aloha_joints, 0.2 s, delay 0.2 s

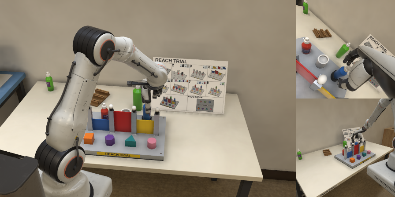R joints 18 25 106 46 35 -93, 674 -85 903, 2 2 -100, 93 38 2, 71, tips 22 20 176, 34 112 178, 9 113 178, -14 57 94, -30 55 85. Torso joints 505. Base. Camera -462 -430 1736, 80 24 -56, 30 -95 2
[0.315, 0.430, 1.855, 0.803, 0.608, -1.627, 0.52, 0.022, 0.020, 0.176, 0.034, 0.112, 0.178, 0.009, 0.113, 0.178, -0.014, 0.057, 0.094, -0.030, 0.055, 0.085, 0.505, 0.000, 0.000, 0.000]

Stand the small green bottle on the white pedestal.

[0.316, 0.387, 1.831, 0.694, 0.662, -1.530, 0.52, 0.022, 0.020, 0.176, 0.034, 0.112, 0.178, 0.009, 0.112, 0.178, -0.014, 0.057, 0.093, -0.030, 0.055, 0.084, 0.505, 0.000, 0.000, 0.000]
